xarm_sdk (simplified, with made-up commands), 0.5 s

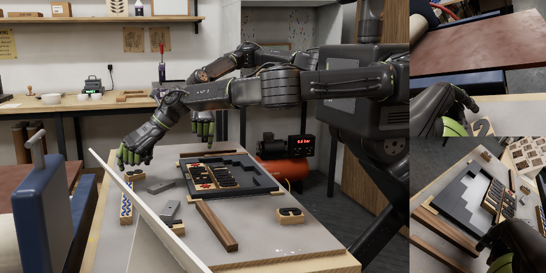R 443 -218 63, 0 0 -100, 3 100 0, 33, tips 15 13 124, 15 80 126, 6 43 74, -10 40 66, -21 39 59. L 685 -53 59, 14 -31 -94, -91 -42 1, 40, tips 15 -9 124, 15 -84 126, 6 -44 74, -10 -40 66, -22 -39 60. Base. Camera 657 906 386, -17 -95 -26, -98 18 -2
right.set_servo_cartesian([442.9, -217.8, 62.6, 180.0, 0.1, 178.5])
right.set_gripper_position(295)
right.move_thumb(15.3, 13.3, 124.4)
right.move_index(15.4, 79.9, 125.6)
right.move_middle(6.4, 43.4, 74.1)
right.move_ring(-9.6, 40.1, 66.2)
right.move_little(-21.4, 39.4, 59.1)
left.set_servo_cartesian([685.1, -52.9, 58.8, 179.6, -19.9, -65.1])
left.set_gripper_position(354)
left.move_thumb(15.0, -8.9, 124.4)
left.move_index(15.3, -84.3, 125.9)
left.move_middle(6.3, -43.5, 74.3)
left.move_ring(-9.9, -40.4, 66.2)
left.move_little(-21.7, -38.9, 59.8)
base.move(0.0, 0.0, 0.0)

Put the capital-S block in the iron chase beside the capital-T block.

right.set_gripper_position(300)
right.move_thumb(15.5, 13.4, 124.4)
right.move_index(15.6, 79.6, 125.6)
right.move_middle(6.4, 43.4, 74.2)
right.move_ring(-9.6, 40.2, 66.3)
right.move_little(-21.3, 39.4, 59.3)
left.set_servo_cartesian([685.6, -52.1, 49.2, 179.6, -19.9, -65.1])
left.set_gripper_position(353)
left.move_thumb(15.1, -8.6, 124.4)
left.move_index(15.3, -84.4, 125.9)
left.move_middle(6.3, -43.5, 74.0)
left.move_ring(-9.9, -40.4, 66.3)
left.move_little(-21.5, -38.9, 59.9)
base.move(0.0, -0.1, 0.0)
